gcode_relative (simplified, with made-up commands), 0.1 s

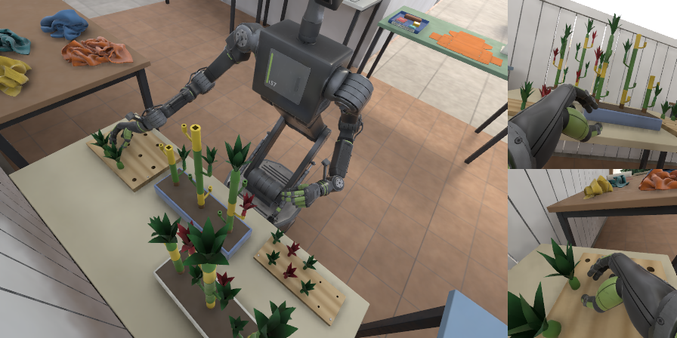R 557 -461 31, 69 1 -72, 1 -100 0, 38, tips 15 20 125, 24 73 125, 6 73 125, -10 40 66, -21 39 59. L 269 213 74, 57 -74 -35, -76 -32 -56, 28, tips 14 -25 125, 24 -68 125, 6 -69 125, -10 -41 66, -21 -40 59. Base. Camera 801 367 872, -53 -31 -79, -64 76 13

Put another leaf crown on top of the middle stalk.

T1 G91 G1 X9.0 Y-1.9 Z-2.9 A0.0 B0.0 C0.0 S37.8
T2 G91 G1 X0.0 Y0.0 Z0.0 A0.0 B0.0 C0.0 S28.4
